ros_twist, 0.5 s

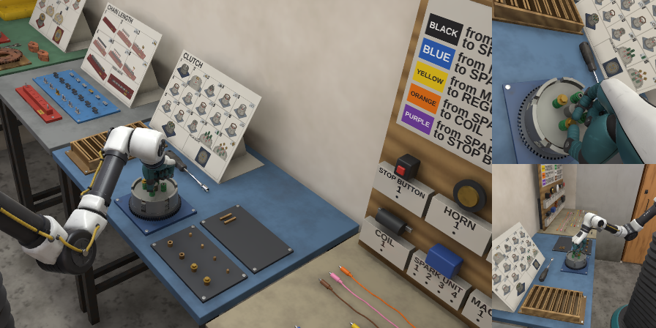R 519 -327 952, -8 0 -100, 98 17 -8, 0, tips 17 35 106, 19 57 107, 7 44 66, -10 41 59, -22 41 53. Base. Camera -544 -845 1852, 80 20 -57, 28 -96 7

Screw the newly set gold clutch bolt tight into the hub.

twist: {linear: {x: -0.007, y: -0.001, z: -0.001}, angular: {x: 0.00, y: 0.01, z: -2.10}}
gripper: {position: 0.000}
thumb: {thumb_x: 0.001, thumb_y: 0.006, thumb_z: -0.003}
index: {index_x: 0.000, index_y: -0.005, index_z: -0.002}
middle: {middle_x: 0.000, middle_y: 0.001, middle_z: -0.003}
ring: {ring_x: 0.000, ring_y: 0.002, ring_z: -0.004}
little: {little_x: 0.000, little_y: 0.000, little_z: -0.002}
cmd_vel: {linear: {x: 0.000, y: 0.000}, angular: {z: 0.000}}
